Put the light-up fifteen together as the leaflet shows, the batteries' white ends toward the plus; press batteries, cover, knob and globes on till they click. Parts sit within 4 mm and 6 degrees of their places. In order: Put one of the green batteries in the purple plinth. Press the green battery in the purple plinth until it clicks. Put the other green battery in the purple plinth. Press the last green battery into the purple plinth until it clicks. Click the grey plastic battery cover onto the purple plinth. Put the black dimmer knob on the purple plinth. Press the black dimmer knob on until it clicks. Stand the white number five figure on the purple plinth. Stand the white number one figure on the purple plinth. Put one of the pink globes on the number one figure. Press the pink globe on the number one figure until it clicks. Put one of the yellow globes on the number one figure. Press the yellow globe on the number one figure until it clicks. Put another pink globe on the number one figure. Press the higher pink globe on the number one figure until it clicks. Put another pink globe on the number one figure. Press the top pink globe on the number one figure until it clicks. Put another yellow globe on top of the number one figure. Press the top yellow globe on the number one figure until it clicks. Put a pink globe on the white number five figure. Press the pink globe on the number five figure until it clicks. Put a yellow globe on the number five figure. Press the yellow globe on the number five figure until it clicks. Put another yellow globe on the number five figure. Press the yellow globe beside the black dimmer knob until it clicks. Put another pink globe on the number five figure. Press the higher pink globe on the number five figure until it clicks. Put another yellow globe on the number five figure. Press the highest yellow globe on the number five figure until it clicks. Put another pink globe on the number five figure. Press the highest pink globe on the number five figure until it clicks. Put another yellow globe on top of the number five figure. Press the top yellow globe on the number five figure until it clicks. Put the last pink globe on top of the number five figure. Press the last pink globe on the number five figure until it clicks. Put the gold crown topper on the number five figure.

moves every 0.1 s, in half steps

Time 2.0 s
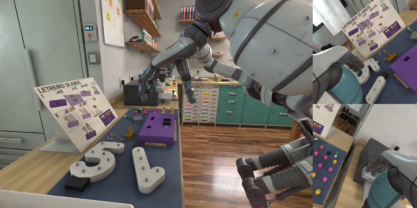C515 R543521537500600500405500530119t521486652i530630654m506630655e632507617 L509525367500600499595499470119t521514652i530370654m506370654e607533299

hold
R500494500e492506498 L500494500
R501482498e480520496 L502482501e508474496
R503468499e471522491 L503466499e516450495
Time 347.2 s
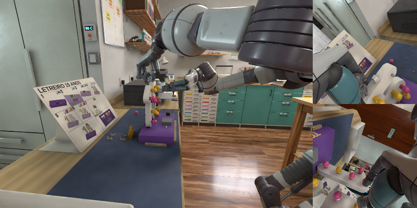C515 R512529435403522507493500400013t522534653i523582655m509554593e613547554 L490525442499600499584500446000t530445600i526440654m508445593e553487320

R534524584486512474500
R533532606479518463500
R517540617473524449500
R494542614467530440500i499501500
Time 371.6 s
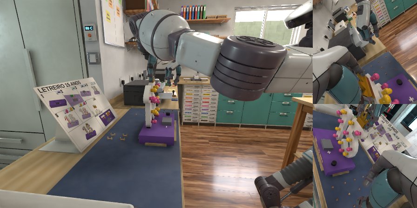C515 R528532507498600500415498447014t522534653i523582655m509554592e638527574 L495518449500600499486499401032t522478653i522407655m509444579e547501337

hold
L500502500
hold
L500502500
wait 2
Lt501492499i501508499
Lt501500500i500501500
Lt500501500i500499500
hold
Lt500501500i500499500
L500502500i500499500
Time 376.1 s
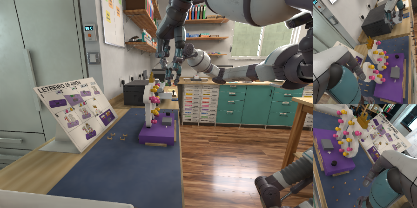C515 R529532506498600500415498447014t522534653i523582655m509554592e638527574 L512503384499600500552501414027t522475653i522411654m509446591e578495277

L498576399498478498500m500500501e574532425
L496588412500482498500e568534438
L494600418500486500500e565536446
L495600422498486500500e567534448
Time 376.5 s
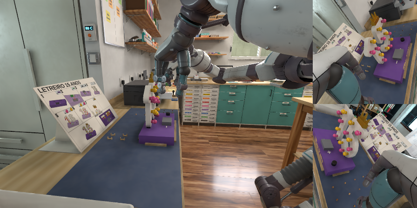C515 R528532507498600500415498447014t522534653i523582655m509554592e638527574 L511522365499600500563500422031t522477653i522407654m509445593e593502263

L495582436498488500500e553522462
L498558456500492500500
L499530478500496500500
hold
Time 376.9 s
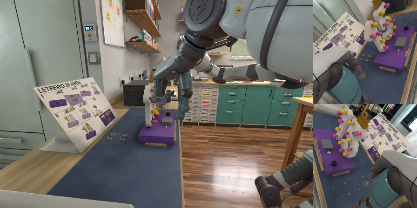C515 R528532506498600500415498447014t522534653i523582655m509554592e638527574 L510533357500600500567500425031t522477653i522407654m509445593e602506257

hold
hold
hold
hold
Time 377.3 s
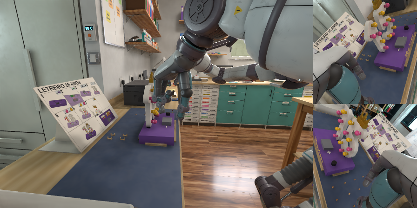C515 R528532507498600500415498447014t522534653i523582655m509554592e638527574 L510533357499600500567500425031t522477653i522407654m509445593e602506257

hold
L500500500
hold
hold
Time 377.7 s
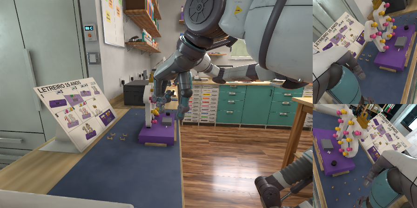C515 R528532507498600500415498447014t522534653i523582655m509554592e638527574 L510533357499600500567500425031t522477653i522407654m509445593e602506257

hold
hold
hold
hold
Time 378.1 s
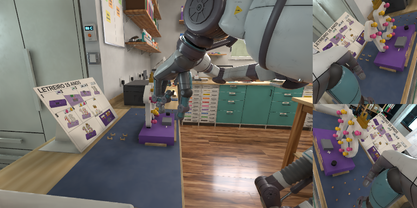C515 R528532507498600500415498447014t522534653i523582655m509554592e638527574 L510533357499600500567500425031t522477653i522407654m509445593e602506257

done
